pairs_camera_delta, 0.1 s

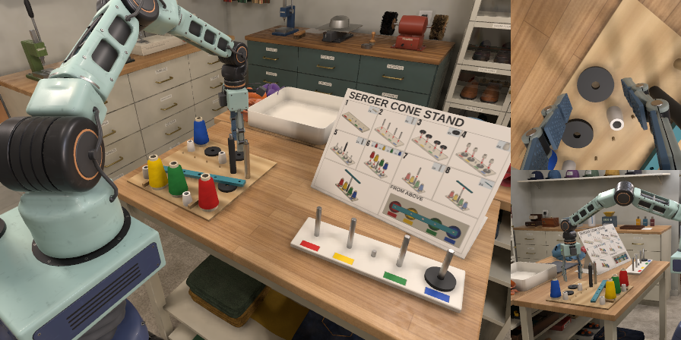R -57 -99 1124, 3 84 54, 26 51 -82, 71. Base. Camera 597, -3 -84 -54

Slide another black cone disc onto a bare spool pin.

position x=+1 y=+7 z=+4 rotation rx=+0.5 ry=-0.1 rz=+0.0 | base forward=+0 left=+0 turn_left=+0.0
